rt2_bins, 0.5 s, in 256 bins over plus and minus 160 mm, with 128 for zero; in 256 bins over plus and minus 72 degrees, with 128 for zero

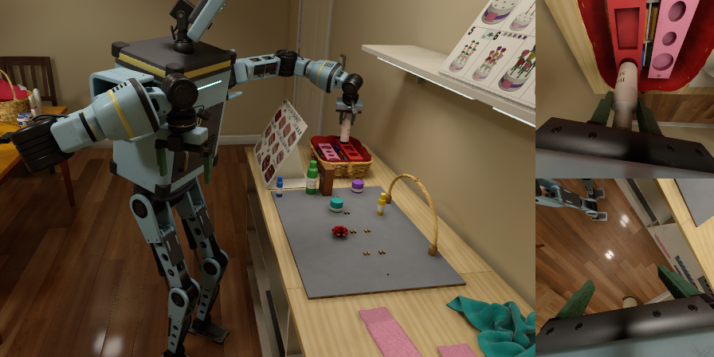R 297 -364 1140, 0 0 -100, 99 17 0, 110. L 423 662 1011, -13 40 -91, -95 -30 0, 39. Base. Camera 866 -1081 1576, -39 81 -44, 90 44 3

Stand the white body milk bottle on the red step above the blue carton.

0 128 128 128 128 128 128 0 129 127 111 128 128 128 173 128 128 128
